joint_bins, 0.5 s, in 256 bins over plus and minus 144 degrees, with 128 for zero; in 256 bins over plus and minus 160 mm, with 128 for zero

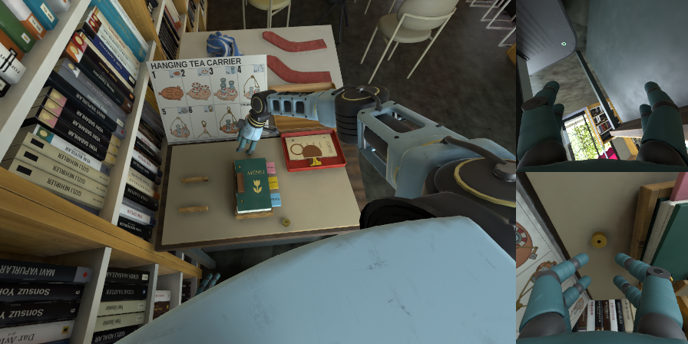R joints 62 29 -94 47 102 -47 -143, 584 -213 855, 15 31 -94, -89 47 1, 34, tips 19 -26 131, 19 25 131, -19 25 131, -19 -25 131. L joints -21 -1 4 52 -103 48 -86, 184 86 649, 24 -71 -66, 88 -12 46, 112, tips 19 66 131, 19 -66 131, -19 -66 131, -19 66 131. Torso joints 847. Base. Head -27 60. Camera 112 -31 1530, 44 -23 -87, -46 -89 0

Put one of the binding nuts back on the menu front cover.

128 127 128 126 128 128 127 79 128 128 128 128 128 128 128 128 128 128 128 128 128 128 128 128 128 128 128 255 128 128 128 128 128 128 128 128 128 128 128 128 128 128 128 128 128 128
